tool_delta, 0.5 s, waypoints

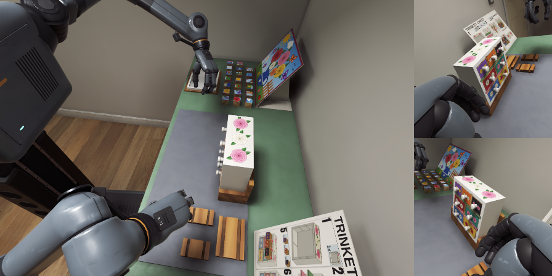R -85 478 182, -19 91 38, 89 0 45, 25, tips 17 26 123, 25 68 124, 6 68 124, -13 40 66. L -16 483 656, -21 95 -23, -65 4 76, 40, tips 17 -18 123, 26 -75 125, 6 -75 124, -13 -40 66. Base. Camera 719, 1 77 64, 100 -2 0

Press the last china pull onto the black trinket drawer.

R500500500500500500501t500499500i500501500m500500500r500500500 L498503493500513487501t500500500i500500500m500500500r500500500 B500500500
